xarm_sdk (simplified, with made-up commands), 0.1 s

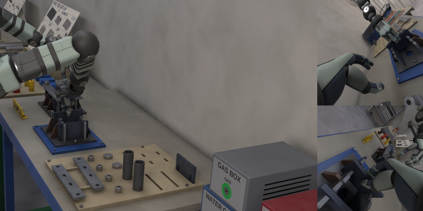R 444 22 953, 5 1 -100, 9 100 1, 3, tips 13 30 105, 20 46 105, 6 46 105, -8 37 47. L 545 195 1020, 7 -34 -94, -19 92 -34, 50, tips 13 -8 104, 20 -70 105, 5 -71 106, -8 -34 55. Base. Camera -395 -1638 1645, 58 75 -33, 80 -59 7
right.set_servo_cartesian([444.3, 21.9, 952.9, 179.2, 2.7, 174.7])
right.set_gripper_position(32)
right.move_thumb(13.5, 30.3, 104.8)
right.move_index(20.2, 46.4, 105.3)
right.move_middle(6.2, 45.5, 105.4)
right.move_ring(-8.3, 36.6, 46.7)
left.set_servo_cartesian([545.4, 194.6, 1019.8, -159.8, -0.1, -168.3])
left.set_gripper_position(525)
left.move_thumb(12.7, -8.2, 104.4)
left.move_index(19.9, -70.5, 105.3)
left.move_middle(5.1, -70.7, 105.5)
left.move_ring(-8.4, -33.7, 55.4)
base.move(0.0, 0.0, 0.0)

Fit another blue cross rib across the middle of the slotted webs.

right.set_servo_cartesian([444.7, 22.2, 944.4, 179.3, 2.8, 174.7])
right.set_gripper_position(0)
right.move_thumb(15.1, 47.4, 98.7)
right.move_index(17.8, 37.7, 101.6)
right.move_middle(4.8, 35.6, 100.4)
right.move_ring(-8.2, 36.2, 46.7)
left.set_servo_cartesian([545.3, 194.8, 1019.7, -159.8, -0.1, -168.3])
left.move_thumb(12.8, -8.0, 104.4)
left.move_index(19.9, -70.8, 105.3)
left.move_middle(5.1, -70.9, 105.5)
left.move_ring(-8.4, -33.5, 54.7)
